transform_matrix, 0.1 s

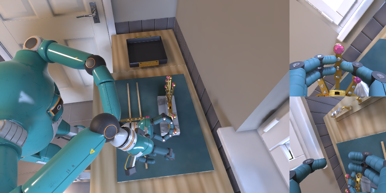R 598 -350 260, 62 -15 -77, -73 26 -64, 40, tips 0 -29 129, 12 28 131, -12 28 130. L 678 -197 154, 100 -5 -1, -4 -56 -83, 7, tips 0 13 130, 12 -10 131, -12 -11 131. Base. Camera 538 -531 853, 4 59 -81, 100 -10 -2
right matrix: -0.291 -0.726 0.623 0.598 -0.955 0.258 -0.146 -0.350 -0.054 -0.637 -0.769 0.260; gripper: 0.040; thumb: 0.000 -0.029 0.129; index: 0.012 0.028 0.131; middle: -0.012 0.028 0.130
left matrix: -0.036 -0.040 0.999 0.678 -0.825 -0.563 -0.052 -0.197 0.565 -0.825 -0.013 0.154; gripper: 0.007; thumb: 0.000 0.013 0.130; index: 0.012 -0.010 0.131; middle: -0.012 -0.011 0.131
base: 0.000 0.000 0.000

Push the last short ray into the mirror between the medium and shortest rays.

right matrix: -0.291 -0.726 0.623 0.598 -0.955 0.258 -0.146 -0.350 -0.055 -0.638 -0.768 0.260; index: 0.012 0.028 0.130
left matrix: -0.035 -0.035 0.999 0.680 -0.825 -0.563 -0.049 -0.196 0.564 -0.826 -0.009 0.152; gripper: 0.000; thumb: 0.000 0.004 0.125; index: 0.012 -0.003 0.127; middle: -0.012 -0.004 0.128
